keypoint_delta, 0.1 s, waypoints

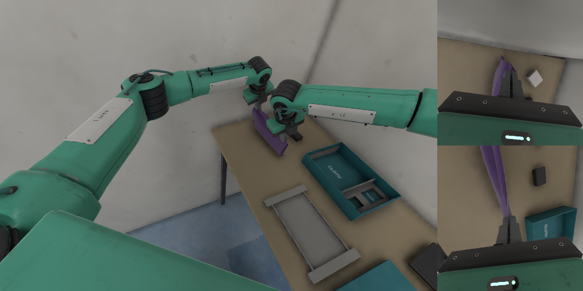R 241 486 475, 27 95 18, 89 -31 32, 2. L 172 486 669, 19 92 34, 89 -30 33, 3. Base. Head 17 48. Camera 1406, 0 75 67, 100 0 0

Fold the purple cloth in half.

R466524487523493509514493505 L466525488521490506515497504 B500500500 E498498
